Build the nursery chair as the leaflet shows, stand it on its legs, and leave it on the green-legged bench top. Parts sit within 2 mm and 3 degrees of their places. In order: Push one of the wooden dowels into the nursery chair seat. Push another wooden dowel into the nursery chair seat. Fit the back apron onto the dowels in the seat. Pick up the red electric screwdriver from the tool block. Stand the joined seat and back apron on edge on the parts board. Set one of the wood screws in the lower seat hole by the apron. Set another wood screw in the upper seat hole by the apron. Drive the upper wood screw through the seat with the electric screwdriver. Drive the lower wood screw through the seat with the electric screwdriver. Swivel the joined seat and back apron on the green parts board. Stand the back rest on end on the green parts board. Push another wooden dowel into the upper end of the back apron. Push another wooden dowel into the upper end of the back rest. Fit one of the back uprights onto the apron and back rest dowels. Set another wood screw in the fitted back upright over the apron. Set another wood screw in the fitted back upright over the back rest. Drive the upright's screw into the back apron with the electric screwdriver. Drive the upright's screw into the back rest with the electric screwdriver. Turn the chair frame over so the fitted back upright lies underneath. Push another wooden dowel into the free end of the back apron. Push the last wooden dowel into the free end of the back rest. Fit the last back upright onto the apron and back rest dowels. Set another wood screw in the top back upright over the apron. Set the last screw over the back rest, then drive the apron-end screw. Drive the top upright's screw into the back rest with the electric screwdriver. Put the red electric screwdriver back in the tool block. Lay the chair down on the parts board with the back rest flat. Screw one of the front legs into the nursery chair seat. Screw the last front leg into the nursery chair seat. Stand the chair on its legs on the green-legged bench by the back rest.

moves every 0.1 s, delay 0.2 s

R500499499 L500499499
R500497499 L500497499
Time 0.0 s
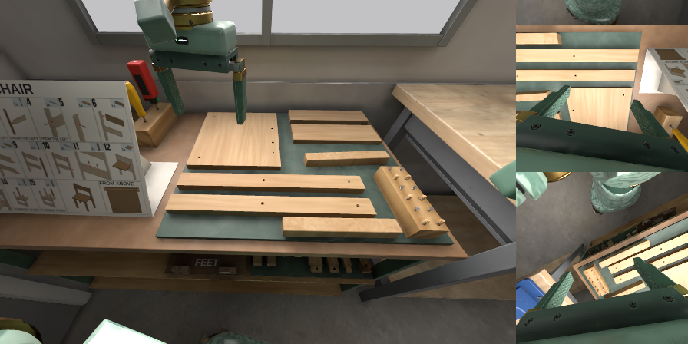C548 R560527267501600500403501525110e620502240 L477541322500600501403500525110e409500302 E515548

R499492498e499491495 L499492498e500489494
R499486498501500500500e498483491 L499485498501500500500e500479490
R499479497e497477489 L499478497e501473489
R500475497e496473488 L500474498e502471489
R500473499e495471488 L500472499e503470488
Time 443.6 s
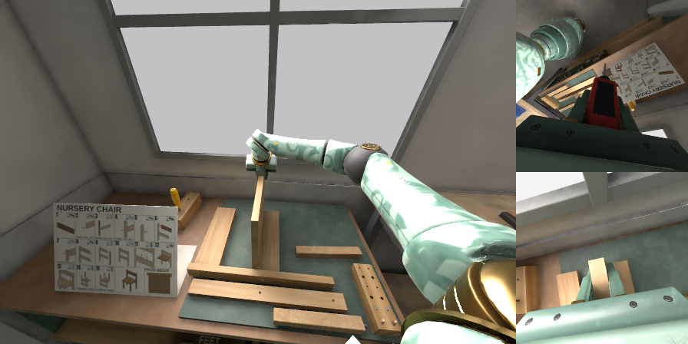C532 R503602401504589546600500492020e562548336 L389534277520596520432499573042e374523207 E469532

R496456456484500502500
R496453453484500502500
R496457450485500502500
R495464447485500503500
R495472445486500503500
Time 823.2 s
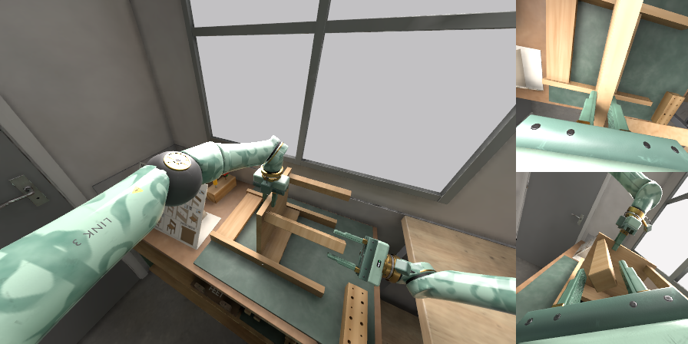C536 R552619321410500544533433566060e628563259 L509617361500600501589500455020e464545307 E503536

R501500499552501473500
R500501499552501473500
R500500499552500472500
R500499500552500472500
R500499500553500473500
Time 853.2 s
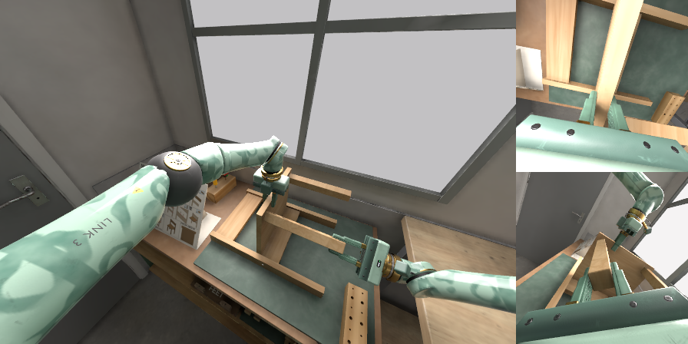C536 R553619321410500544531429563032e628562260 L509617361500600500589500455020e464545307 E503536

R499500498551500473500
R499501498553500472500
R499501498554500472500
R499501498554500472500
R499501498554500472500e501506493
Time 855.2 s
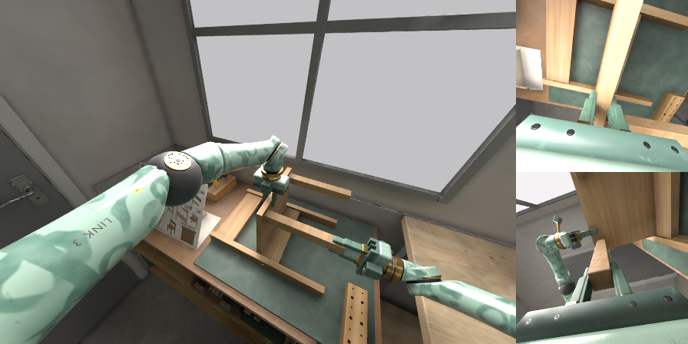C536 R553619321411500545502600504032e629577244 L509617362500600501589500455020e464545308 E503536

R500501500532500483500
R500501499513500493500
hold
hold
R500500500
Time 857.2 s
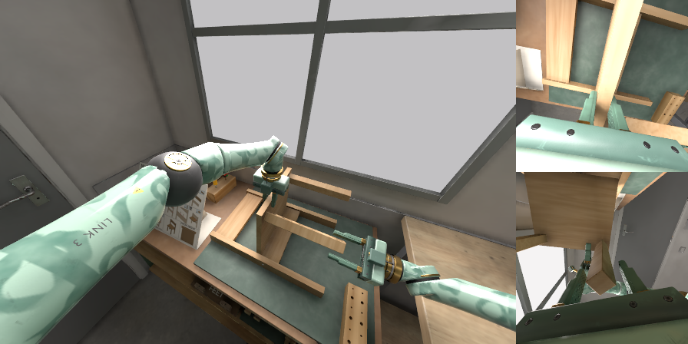C536 R552619321411500545456522413060e630572248 L509617362500600501589500455020e464545307 E503536

R500499500447500527500
R500500500447500527500
R499500499448500528500
R499499499448500528500
R500499500448499527500
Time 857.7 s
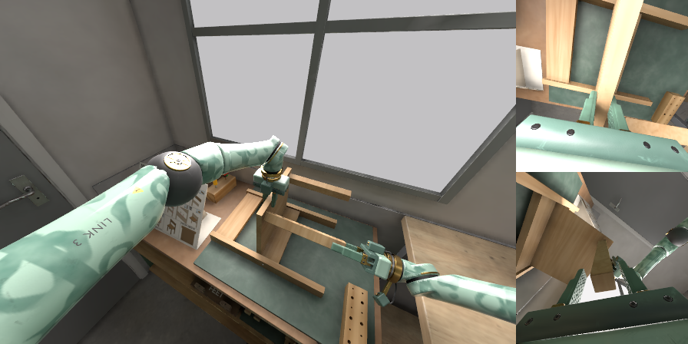C536 R553619321411501545470425441060e630568253 L509617361500600500589500455020e464545307 E503536

R500499500448499527500e498491512
R500500500448500527500
R500500500448500527500
R500500499451500526460
R500499500468500517460
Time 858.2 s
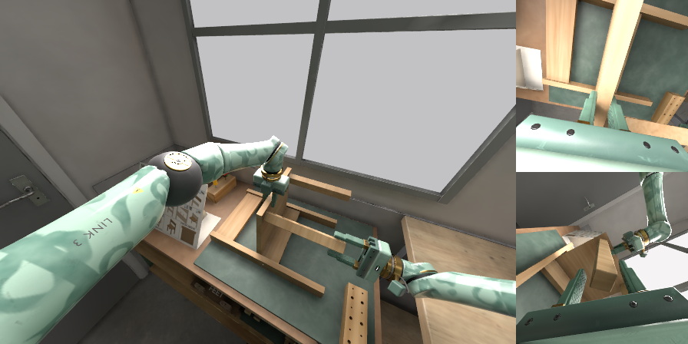C536 R553619321410500545515406531060e629564257 L509617361500600500589500455020e464545307 E503536

R499499500488500507460
R499500499498500501469
R499500499504500498500
R499500499522500489500
R499500499541500479500
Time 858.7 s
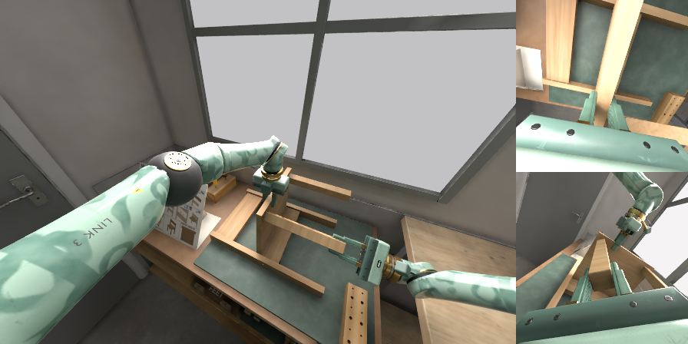C536 R553619321411500545531429563032e629562260 L509617362500600500589500455020e464545307 E503536

R499501499551500473500
R499501498554500472500
R499501498554500471500e501506493
R499501498553500471500
R499502498553500472500
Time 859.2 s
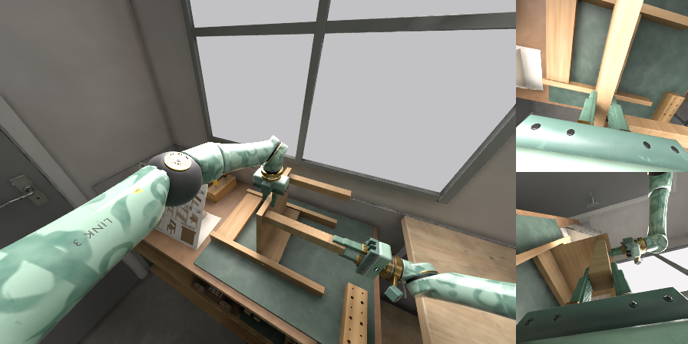C536 R553619321411500545497400493032e629565256 L509617362500600500589500455020e464545307 E503536

R499502498553500472500
R499502499554500471500
R499502499554500471500
R499503499553500471500
R499503499553501471500
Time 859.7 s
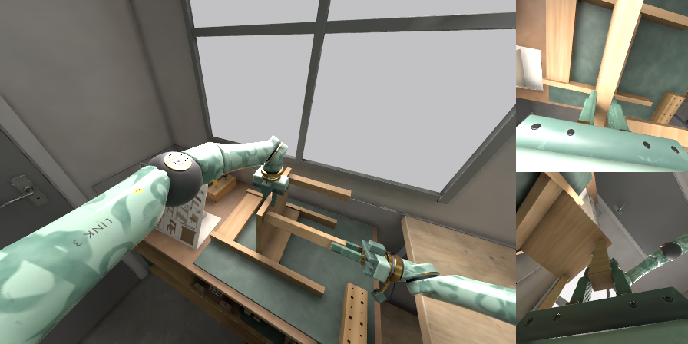C536 R553619321410499544460459418032e630569252 L509617362500600501589500455020e464545308 E503536

R499503499553501472500e499507495
R499503499553501471500
R499502500553501471500
R499503500553501472500
R499503500554501472500
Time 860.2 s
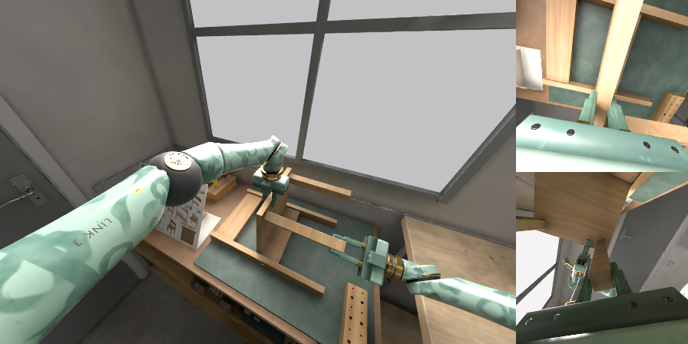C536 R553619321410500544465560428032e630572248 L509617362500600501589500455020e464545308 E503536

R499502500554501472500
R499502500553500472500
R499502500554500472500
R499502500554500472500e497508494
R499501500550500474528
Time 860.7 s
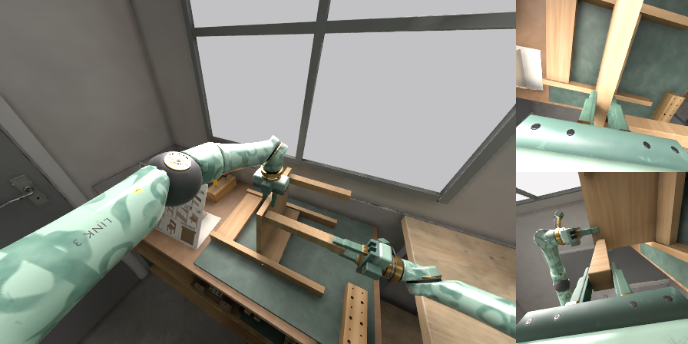C536 R553619321410500544507599513032e629577244 L509617362500600501589500455020e464545308 E503536

R499501500532500483500
R499501499514500493500
hold
hold
hold
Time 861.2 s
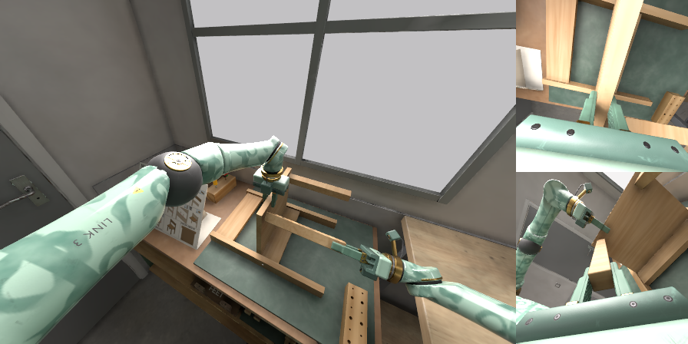C536 R553619321411500545532570564032e628580241 L509617362500600501589500455020e464545307 E503536

hold
hold
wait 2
R500500500479500511500
R500499500458500522500
R500499500448500526500
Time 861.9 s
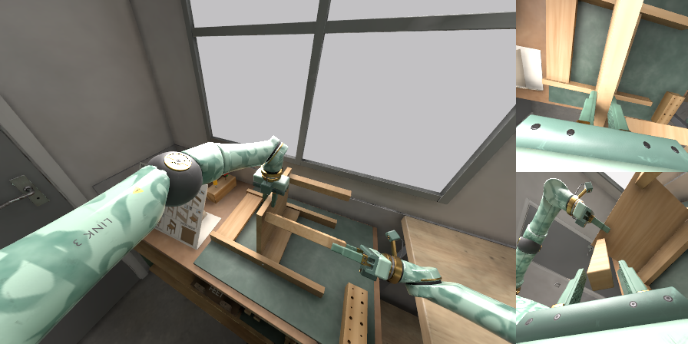C536 R552619321411500545531572562060e628580241 L509617361500600501589500455020e464545307 E503536

R500500500448499527500
R500500500447500527500
R500499500447500527500e503489509
R500499499447500527500
R500500500448500527500
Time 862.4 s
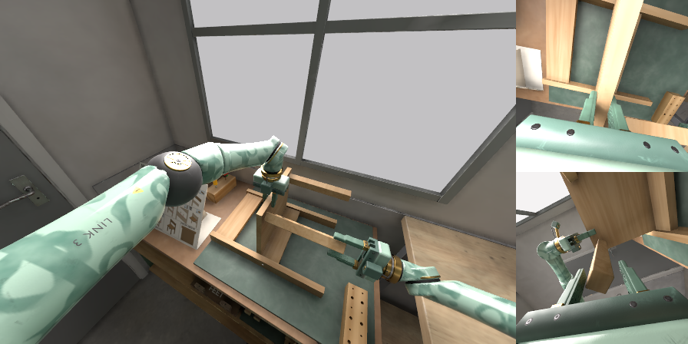C536 R552619321410500545488596475060e629576245 L509617361500600501589500455020e464545307 E503536

R500500500448500527500
R500499500448499527500
R500499499448499527500
R500499500448500527500e501491509
R500499500448500527500
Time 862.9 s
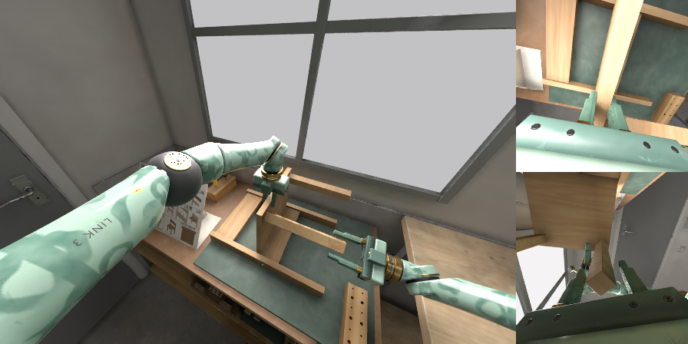C536 R552619321410500544457521412060e629572249 L509617361500600501589500455020e464545307 E503536

R500499500448500527500
R500500499448499527500
R500500499448499527500
R500499500448500527500
R499499500447500527500e499491510
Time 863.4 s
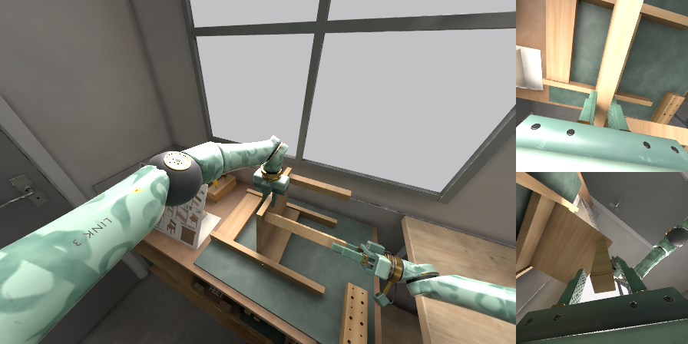C536 R553619321410500544471425441060e630568253 L509617361500600500589500455020e464545307 E503536

R499499500447500528500
R500499500448500528500
R500500500448500527500
R500500500452499525460
R500499500469499517460
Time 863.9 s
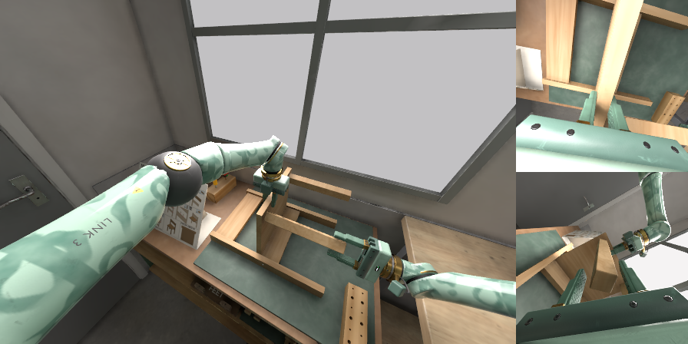C536 R553619321411500545515406531060e629564257 L509617361500600500589500455020e464545307 E503536

R500499499488500507460
R500500498498500501468
R500500499504500498500
R500500499521500489500e500501499
R500500499541501479500
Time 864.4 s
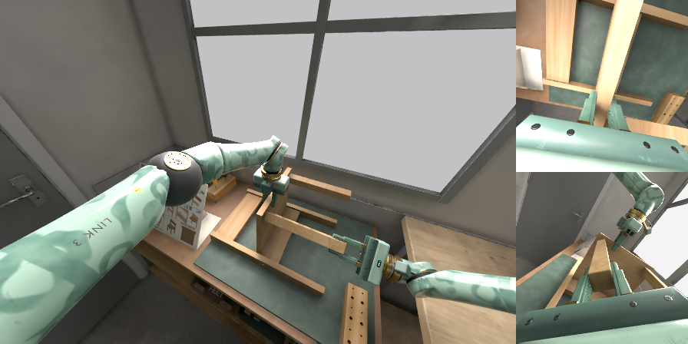C536 R553619321410500544531429563032e629562259 L509617361500600500589500455020e464545307 E503536

R500501498551501473500
R500501498553501472500
R500501498552501473500
R500501498552500473500
R500501498553500472500
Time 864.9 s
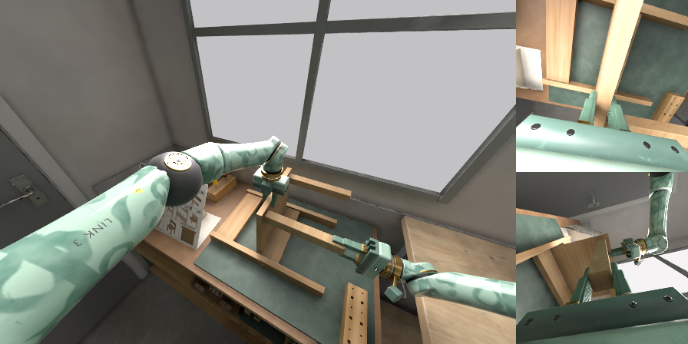C536 R553619321410500544496400492032e629565256 L509617361500600500589500455020e464545307 E503536

R499502498553501472500
R499502498553500472500
R500502498553500472500e500506494
R500502498553500472500
R500502499552500473500
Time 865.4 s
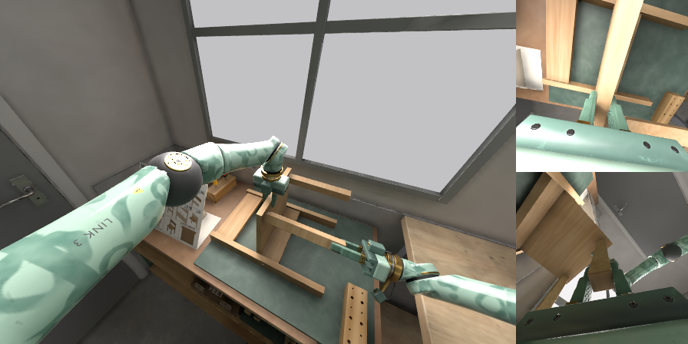C536 R553619321410500544459460418032e630569252 L509617362500600500589500455020e464545308 E503536

R500503499552500473500
R500502499553500472500
R500502499553500472500
R500503499553500472500
R500502499553500472500e498507495
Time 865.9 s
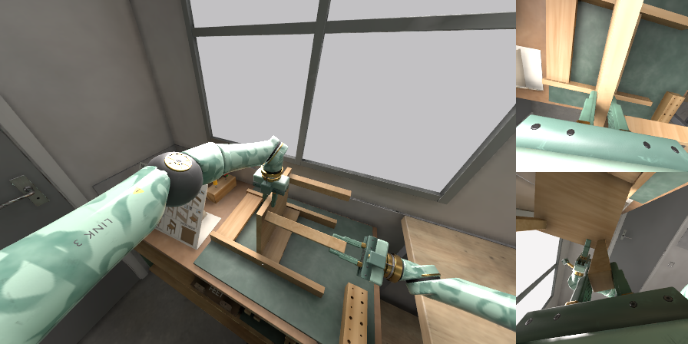C536 R553619321410500545465561429032e630572248 L509617362500600501589500455020e464545308 E503536

R500502499553500472500
R500502500553500472500
R500502500553500472500
R500501499552500472500
R500501499549500474528
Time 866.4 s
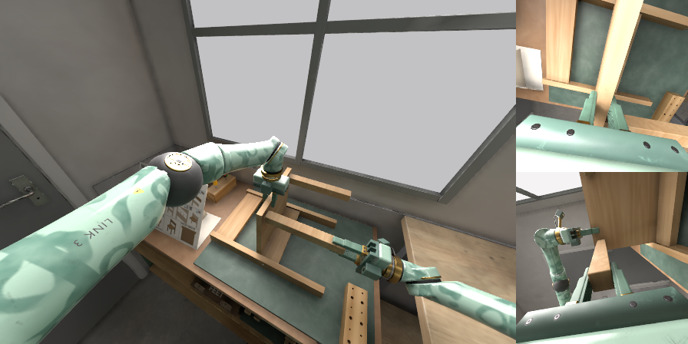C536 R553619321411500545507599514032e629577244 L509617362500600501589500455020e464546307 E503536

R500501499532499483500
hold
R500500500
hold
hold
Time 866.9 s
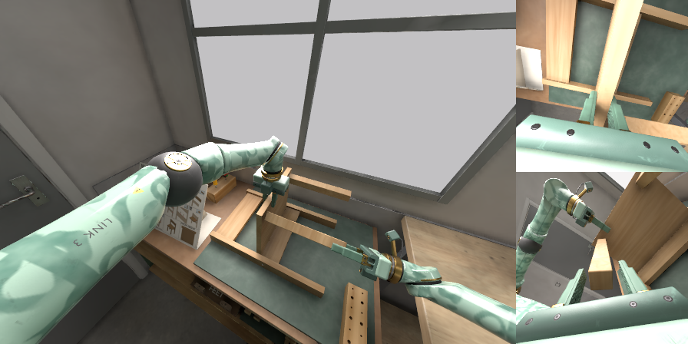C536 R553619321410500544532570564060e627580241 L509617361500600501589500455020e464545307 E503536

hold
R500499500479500511500e503493505
R500499500458500521500
R500499500448500526500
R500500499447500527500
R500500500448500527500
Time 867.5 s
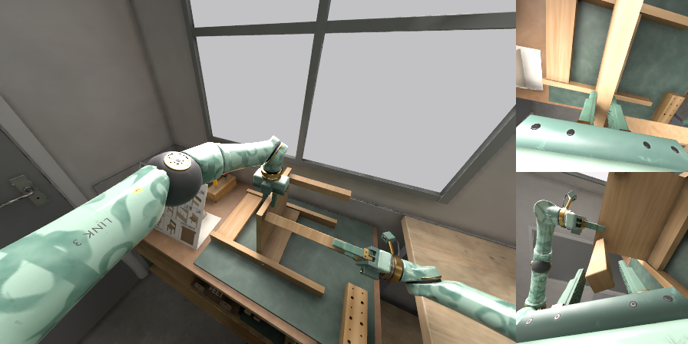C536 R553619321410500544516594532060e628578243 L509617361500600501589500455020e464545307 E503536

R500500500448500527500
R500499500448500527500
R500499499447500527500e502490509
R500499500447500527500
R500499500447500527500
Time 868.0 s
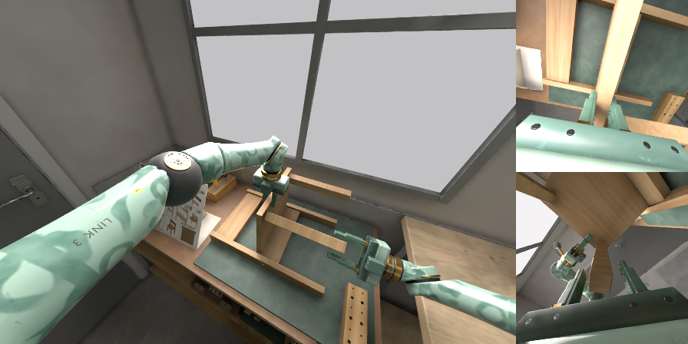C536 R553619321410500545471576442060e629575246 L509617361500600501589500455020e464545307 E503536

R500500499448499527500
R500500499448499527500
R500499500448500527500
R499499500448500527500e500491510
R500500500447500527500
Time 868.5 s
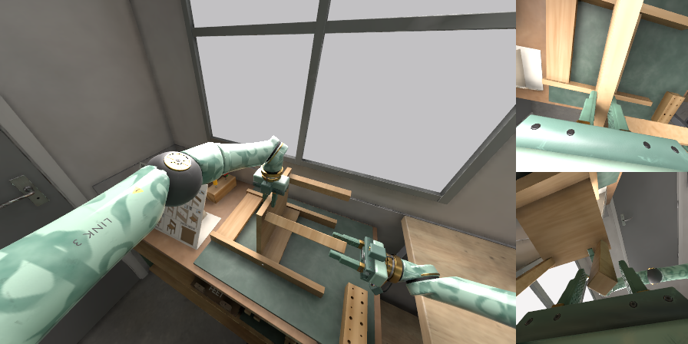C536 R553619321410500544457479412060e630570250 L509617361500600501589500455020e464545307 E503536

R500500500447499527500
R500499499448500528500
R499499500448500527500
R499500500448500527500
R499500500448499528500
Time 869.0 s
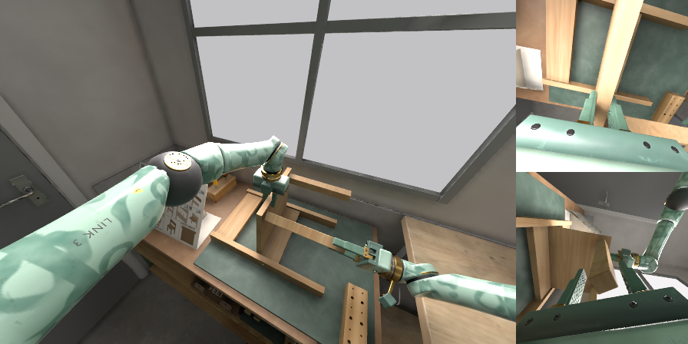C536 R553619321411500545487404475060e629566254 L509617361500600500589500455020e464545307 E503536

R500500499448500528500e498491511
R500499500451500525460
R500499500469500516460
R500499499488500507460
R500500499498500501490
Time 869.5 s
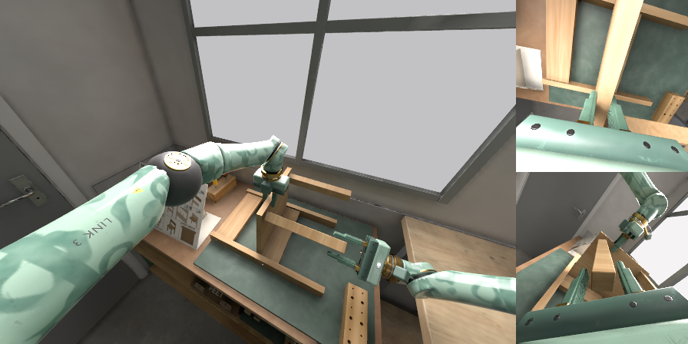C536 R553619321411500545529425559036e629562259 L509617361500600500589500455020e464545307 E503536

R500501499504500498490
R500501499522500489490
R500500499541500479500
R500500499551500473500
R500501498553500472500
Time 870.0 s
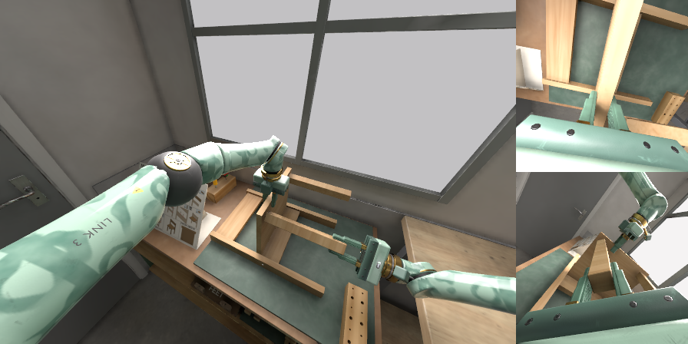C536 R552619321410500544523415547032e629562259 L509617361500600500589500455020e464545307 E503536

R500501498553500472500
R500501498553500472500
R500501498553500472500
R500501498553500472500e500506494
R500502498554500472500
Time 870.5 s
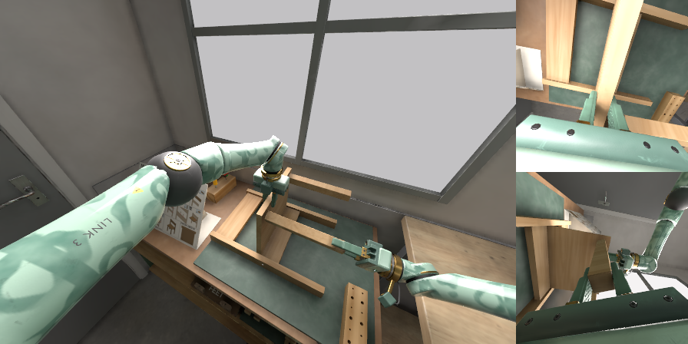C536 R552619321410500544479412457032e630567254 L509617361500600500589500455020e464545307 E503536

R500502499554500471500
R500502498553500472500
R500502498553500472500
R500502499553500472500
R500502499554500471500
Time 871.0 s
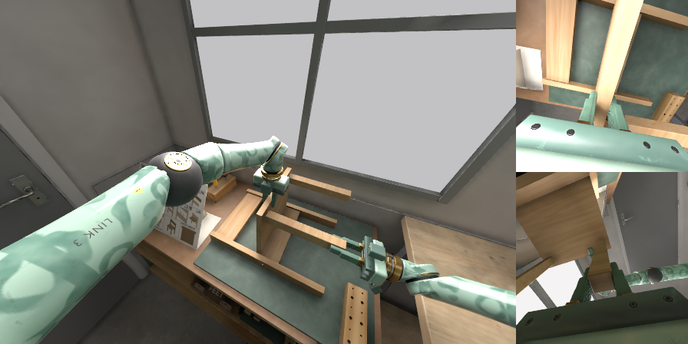C536 R552619321410500544456500410032e630570250 L509617362500600501589500455020e464545307 E503536

R500502499554500471500e499506494
R500502499553500472500
R500502499553500472500
R500502499553500472500
R500502499554500472500
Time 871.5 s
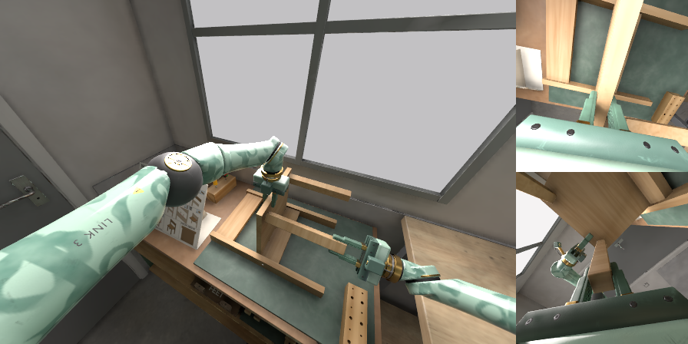C536 R552619321410500544479588457032e629574247 L509617362500600501589500455020e464545307 E503536

R500502499554500472500
R500501499553500472500e498507494
R500501499550500474528
R500501499533500483500
R500501499513500493500
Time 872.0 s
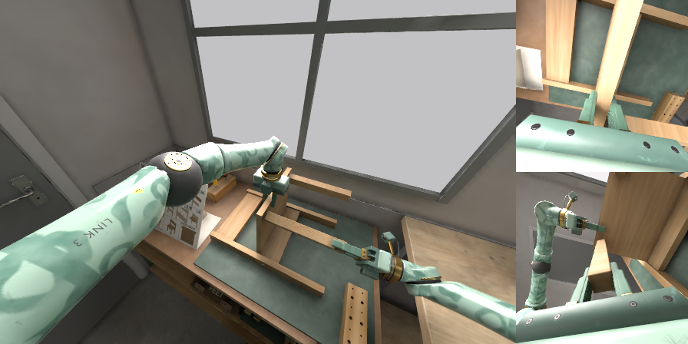C536 R553619321411500545524584548032e628579242 L509617362500600501589500455020e464545307 E503536

hold
hold
hold
R500499500479500511500
R500499500458500521500
R500499500448500526500
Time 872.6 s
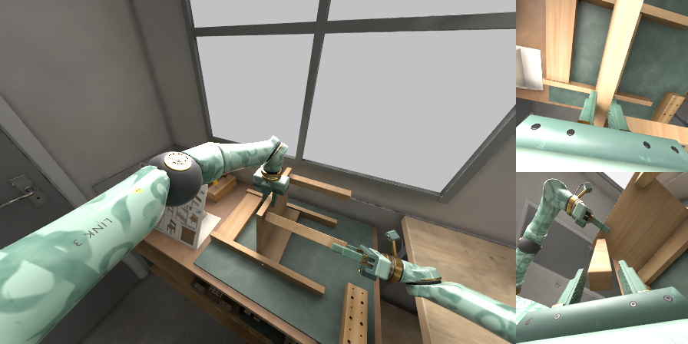C536 R553619321411500545531572562060e628580241 L509617361500600500589500455020e464545307 E503536

R500499499448500527500
R500499499448500528500
R500500500447500527500e502490510
R500500500447499527500
R500499500448500527500
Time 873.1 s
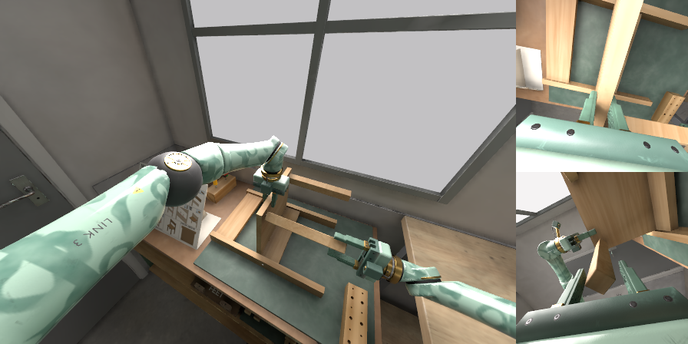C536 R552619321411500545488596475060e629576244 L509617362500600500589500455020e464545307 E503536

R500500499448500527500
R500500500448500527500
R500499500448499527500
R499499500448499527500e501491510
R499499500447500527500
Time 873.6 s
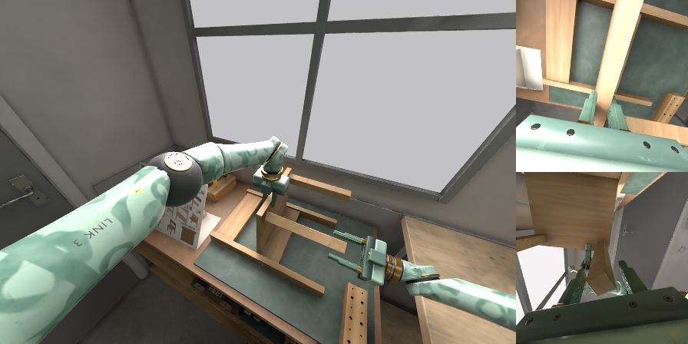C536 R553620321411500545456522413060e629572249 L509617362500600500589500455020e464545307 E503536

R500500500447500527500
R500500499448500527500
R500499499448500527500
R500499499448500528500e499491510
R500499500448500528500
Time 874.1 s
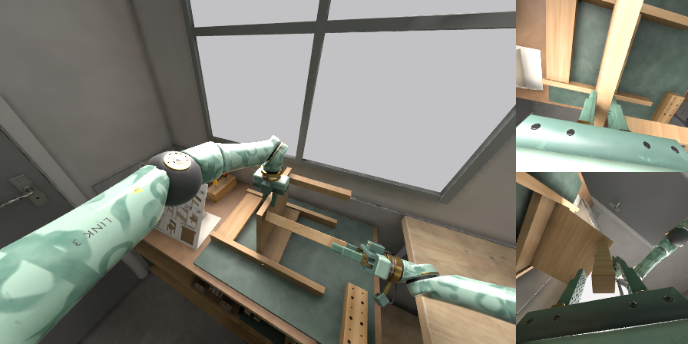C536 R553619321410501545470425441060e630568253 L509617361500600501589500455020e464545307 E503536

R499500500448499527500
R499500500448499527500
R500499500448500527500
R500499500451500526460
R500499500469500517460
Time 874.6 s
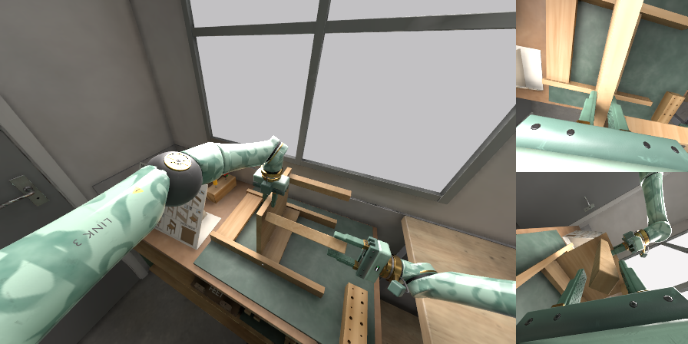C536 R552619321410500544515406531060e629564257 L509617361500600501589500455020e464545307 E503536

R500500500488500506460
R500500499498500501490
R499500499504500498490
R500500499521500489490
R500500499541500479500
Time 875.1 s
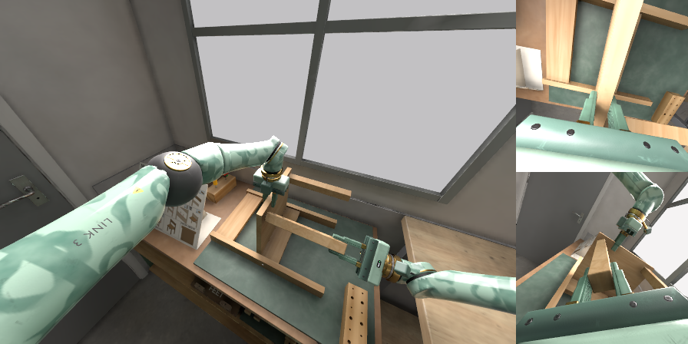C536 R553619321410500545531429563032e629562260 L509617361500600500589500455020e464545307 E503536

R499500498551500474500e501506493
R499500498552500472500
R499500498552500472500
R499501498553500472500
R499501498553500472500
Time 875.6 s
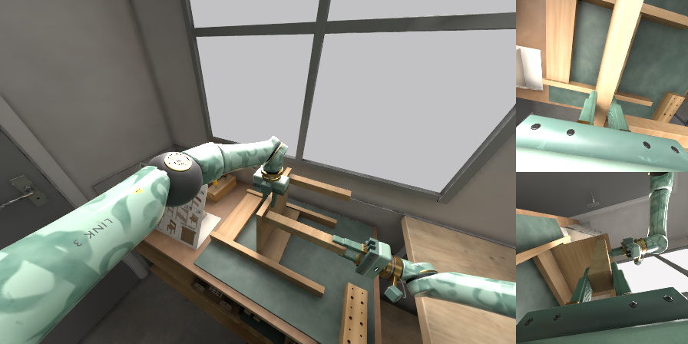C536 R553619321410500545496400493032e629565256 L509618362500600500589500455020e464545307 E503536

R499502498553500472500
R499502498553500472500
R500502499552500472500
R500502499552500472500e500505495
R500502499553500472500
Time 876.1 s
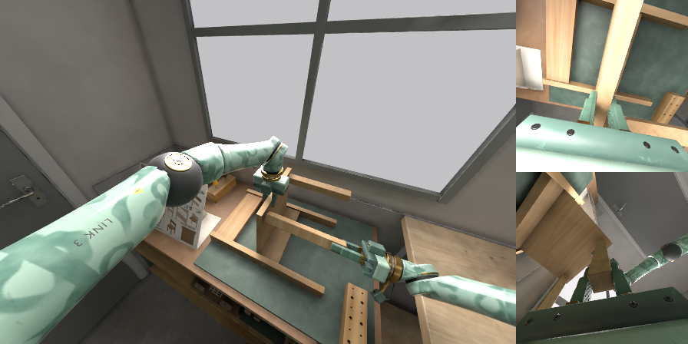C536 R553619321410499544460460418032e629569252 L509618362500600500589500455020e464546307 E503536

R500502499553500472500
R500502499553501472500
R500502499552501472500
R500502499552500472500
R500502499553500472500
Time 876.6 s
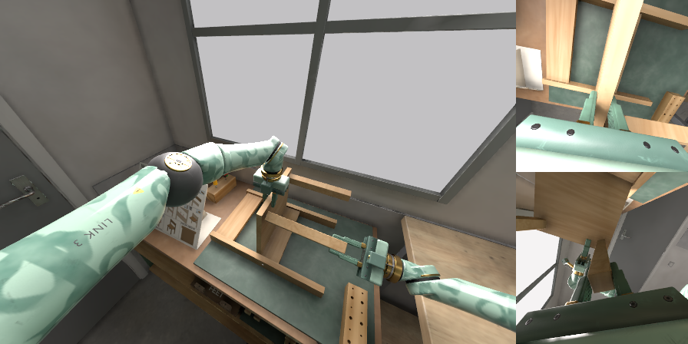C536 R553619321410500544464561429032e629573248 L509617362500600501589500455020e464545307 E503536

R500502499553500472500e499507494
R500502500553500472500
R500501500553500472500
R500501499552500472500
R500501499549500474528
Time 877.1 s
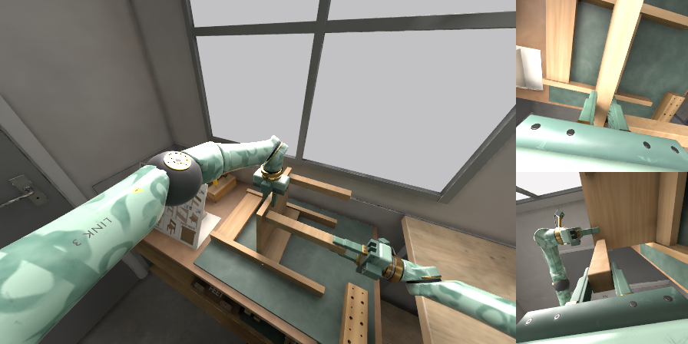C536 R553619321410500544507599514032e629576244 L509617361500600501589500455020e464545307 E503536

R500501499532500483500
hold
hold
hold
hold
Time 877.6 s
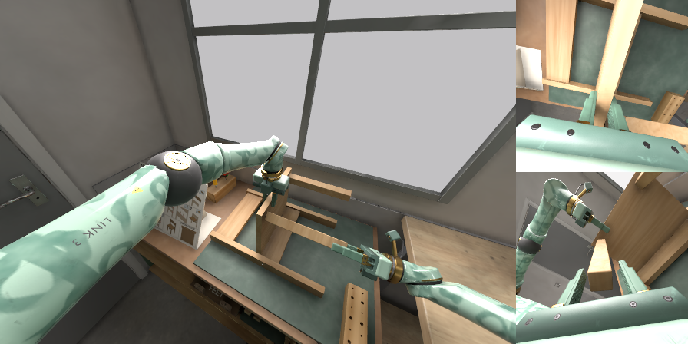C536 R553619321411500545532570564060e628580241 L509617361500600500589500455020e464545307 E503536

R500499500479500511500
R500499500458500522500e503490509
R500500500448500527500
R500500500447500527500
R500500500448500527500
R500499500448500527500
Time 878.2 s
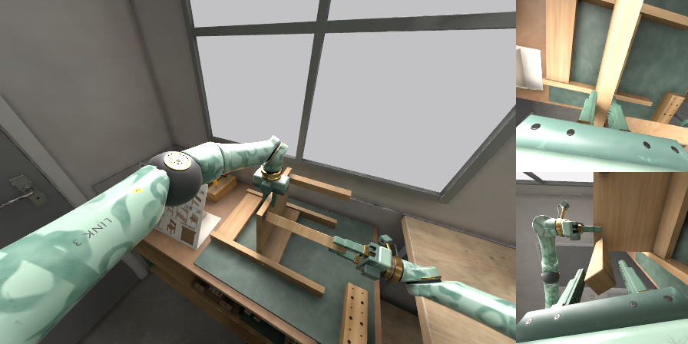C536 R553619321410500545506599513060e628577243 L509617361500600500589500455020e464545307 E503536

R500500499448499527500
R500499499447499527500
R500499500447500527500e501490510
R500499500448500527500
R500500500448500527500
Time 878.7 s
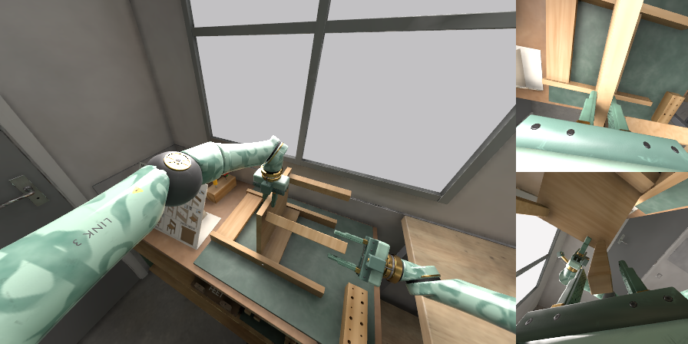C536 R553619321410500544465560428060e629573247 L509617361500600500589500455020e464545307 E503536

R499500499448499527500
R499499499448499527500
R500499500448500527500
R500500500448500527500
R500500499448499527500e500491510
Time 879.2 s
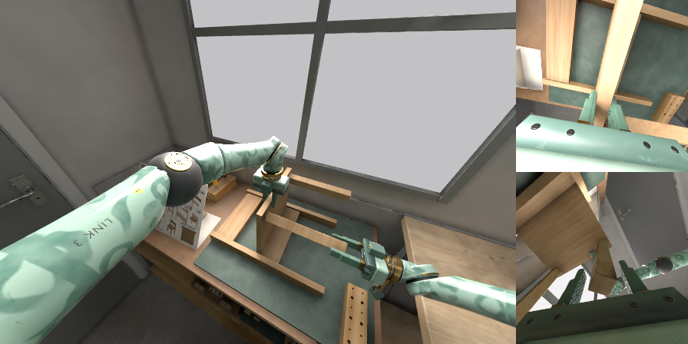C536 R552619321410500544460459418060e630570251 L509617361500600500589500455020e464545307 E503536

R500500500447499527500
R499499500447500527500
R499499499448500527500
R500499499448500528500
R500499500448500528500e497492511
